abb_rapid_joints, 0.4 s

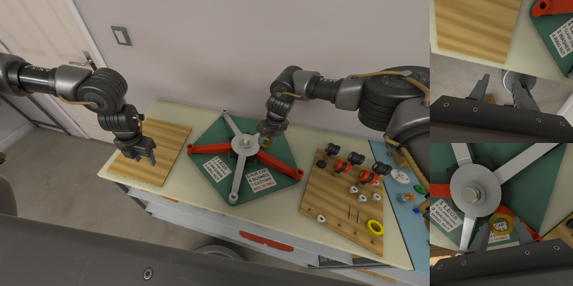R joints 91 10 -113 68 -70 10 121, 607 -137 146, 0 0 -100, 47 -88 0, 49. L joints 104 48 -116 131 -73 -3 -16, 400 310 203, 0 1 -100, -12 -99 0, 51. Torso joints 843. Base. Head 9 52. Camera 125 12 712, 61 10 -79, 16 -99 0
T_ROB_R: MoveAbsJ [91.4,9.7,-112.5,67.8,-69.8,9.6,121.4], vmax, fine, tool0;
T_ROB_R: g_MoveTo 49.4;
T_ROB_L: MoveAbsJ [103.8,47.9,-115.7,130.8,-72.8,-2.7,-16.3], vmax, fine, tool0;
T_ROB_L: g_MoveTo 50.8;
Set_torso [842.8];
Set_base [0.0,0.0,0.0];
Set_head [9.2,51.9];

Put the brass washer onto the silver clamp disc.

T_ROB_R: MoveAbsJ [88.9,-8.2,-119.6,40.1,-69.0,21.3,105.4], vmax, fine, tool0;
T_ROB_R: g_MoveTo 38.9;
T_ROB_L: MoveAbsJ [103.9,47.6,-115.6,131.0,-72.8,-2.6,-15.8], vmax, fine, tool0;
